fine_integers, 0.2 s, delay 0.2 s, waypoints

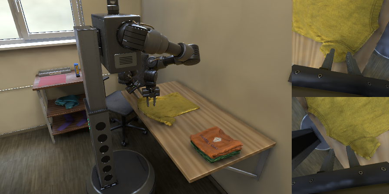R 235 -77 111, 3 4 -100, 96 -28 2, 32. L 246 153 72, 51 -7 -86, -86 -4 -51, 32. Base. Camera -239 -1057 723, 36 81 -45, 91 -41 -1
23523,-7719,11081,-24999,-18835,-728,3153,24641,15342,7183,-19713,19303,-6160,3155,0,0,0

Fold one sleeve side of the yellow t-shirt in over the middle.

25916,-12029,13086,-27500,-15110,-103,3153,24562,15230,8573,-19764,19337,-6128,3155,-1,0,-1
